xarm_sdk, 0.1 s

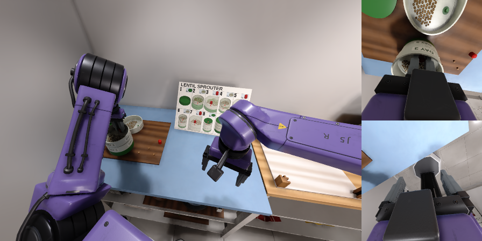R 358 23 239, 0 0 -100, 0 -100 0, 94. L 421 575 113, 0 0 -100, 40 -92 0, 18. Base. Camera 124 40 631, 66 35 -67, 47 -88 0
right.set_servo_cartesian([357.9, 22.8, 238.8, 180.0, 0.0, 0.0])
right.set_gripper_position(850)
left.set_servo_cartesian([421.2, 574.7, 113.0, -179.9, -0.3, 23.3])
left.set_gripper_position(164)
base.move(0.0, 0.0, 0.0)

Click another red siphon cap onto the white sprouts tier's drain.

right.set_servo_cartesian([358.0, 22.7, 238.7, 180.0, 0.0, 0.0])
left.set_servo_cartesian([421.9, 573.9, 111.8, -179.9, -0.3, 23.8])
left.set_gripper_position(0)
base.move(0.2, 0.0, 0.0)
